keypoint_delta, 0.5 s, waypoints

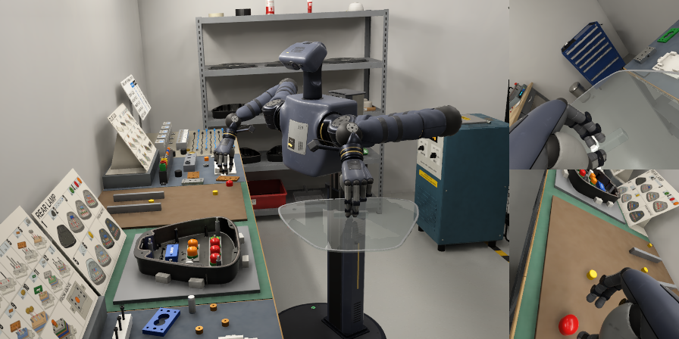R -146 648 2157, 0 100 0, -42 0 -91, 39, tips 15 19 125, 24 74 126, 7 74 125, -9 40 66, -21 39 60. L 231 500 1244, 0 98 -19, 2 19 98, 7, tips 15 -36 124, 24 -57 125, 6 -58 126, -10 -43 56, -22 -42 51. Base. Camera 734, -1 29 96, 100 4 0

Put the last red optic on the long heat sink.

R503556502500500495504500503t500500500i500500500m500500500r500500500l500500499 L500498501500499492501502506t502480492i498511496m499509496r500500500l501501501 B500500500
